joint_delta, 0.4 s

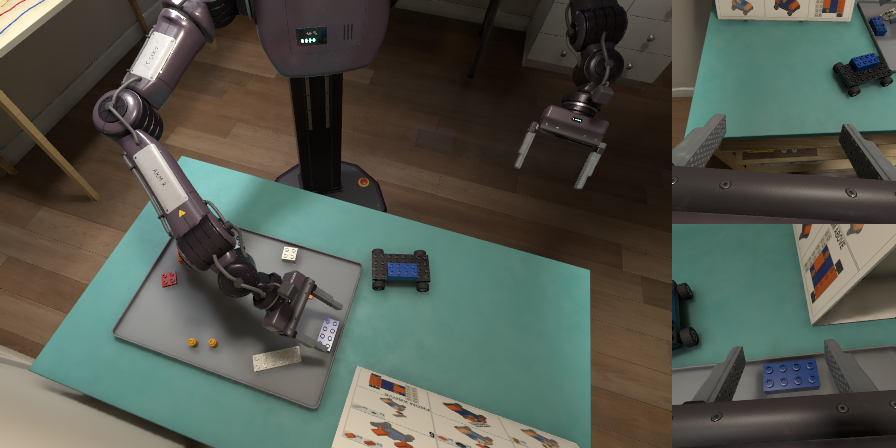R joints 66 40 -78 70 -36 15 -123, 676 -104 71, 41 68 -60, 86 -52 -1, 76. L joints 22 113 -43 114 -12 25 -96, 494 391 200, 61 -46 -64, -61 -80 0, 110. Torso joints 680. Base. Camera 883 -130 807, -50 10 -86, 20 98 0

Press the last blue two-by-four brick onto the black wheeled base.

R497492492473505527478500 L500500499500500500500500 B500500500
